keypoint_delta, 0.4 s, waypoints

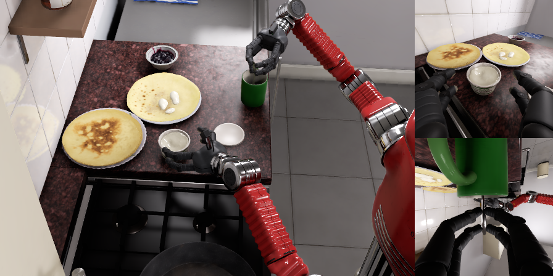R 157 1026 1259, -50 26 -83, 85 0 -52, 1, tips 19 -9 146, 18 8 147, -18 10 146, -18 -10 146. L -43 1091 998, -59 36 72, 77 0 64, 104, tips 18 60 147, 18 -60 146, -18 -60 147, -18 59 147. Camera 2066, 1 73 69, 100 -1 0

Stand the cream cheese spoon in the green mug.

R500508500504500497496500502t500516492i499476487m499477488r499523488 L500500500504500503497500497t500501500i500500500m500500500r500500500
